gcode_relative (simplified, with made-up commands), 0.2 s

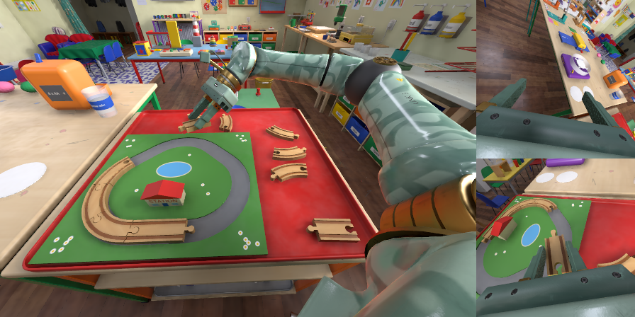R 667 -221 827, 13 79 -60, 99 -16 0, 39. L 398 466 1025, 82 27 -50, 46 -83 32, 110. Base. Head -40 45. Camera 288 -53 1066, 54 -46 -70, -65 -76 0

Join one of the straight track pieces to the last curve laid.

T1 G91 G1 X11.4 Y44.3 Z-4.6 A0.0 B-0.2 C4.5 S29.0
